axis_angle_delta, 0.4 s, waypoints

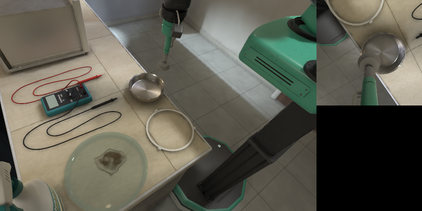R 290 333 174, 2 0 -100, 46 89 1, 40. Camera -86 669 582, 46 -43 -78, -56 -82 12

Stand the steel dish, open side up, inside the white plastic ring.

position: 5.7 1.1 -9.2; rotation: 0.28 0.96 0.07 1.0
